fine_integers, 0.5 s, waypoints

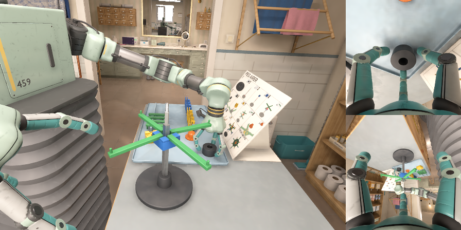R 349 -233 268, 18 55 -82, -70 65 29, 142, tips 0 -82 147, 71 41 146, -71 41 146. L 563 263 29, 0 0 -100, 27 96 0, 68, tips 0 42 146, 36 -21 146, -36 -21 146. Base. Camera 552 -400 471, -19 88 -43, 97 24 5
34949,-23301,26785,-9689,24948,6652,14210,0,-8221,14671,7147,4116,14646,-7140,4133,14616,56324,26280,2943,-4312,-31072,19,6751,0,4169,14641,3605,-2085,14631,-3632,-2095,14625,0,0,0

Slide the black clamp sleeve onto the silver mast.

34931,-23289,26794,-9687,24949,6654,14210,0,-8285,14673,7128,4052,14637,-7131,4133,14623,56307,26261,2930,-4315,-31074,21,5383,0,3323,14646,2972,-1753,14636,-3001,-1764,14631,3,4,1
